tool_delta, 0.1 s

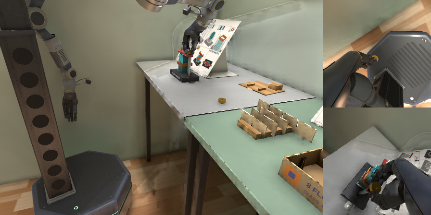R 133 170 947, 0 100 0, -43 0 90, 18, tips 15 32 123, 24 64 125, 5 65 124, -10 41 62, -21 39 56. L -480 545 1007, 26 69 -68, 40 -72 -57, 96, tips 15 12 123, 21 -106 124, 4 -106 125, -13 -107 122, -28 -104 102. Base. Camera 1109, 1 43 90, 100 -1 0

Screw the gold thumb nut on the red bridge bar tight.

R501500501500500554485t504527489i497484494m500485494r500500497l500501498 L500500500 B500500500
